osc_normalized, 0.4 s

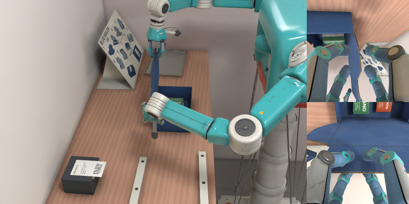R 553 -84 1175, 9 0 -100, 72 70 6, 18, tips 0 -16 123, 17 0 123, 0 15 123, -15 0 123. L 545 219 1079, 18 -70 -70, 68 60 -43, 34, tips 0 24 123, 23 0 123, 0 -23 123, -24 0 123. Base. Camera 411 1330 1928, 9 -81 -58, -100 -8 -4

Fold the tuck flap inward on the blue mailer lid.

[-0.019, -0.001, 0.002, -0.004, -0.110, 0.000, 0.95, 0.000, 0.031, 0.006, -0.038, 0.000, 0.001, 0.000, -0.039, 0.003, 0.040, 0.000, 0.002, 0.000, 0.000, 0.000, 0.000, 0.000, 0.000, 0.46, 0.000, 0.000, 0.000, 0.000, 0.000, 0.000, 0.000, 0.000, 0.000, 0.000, 0.000, 0.000, 0.000, 0.000, 0.000]
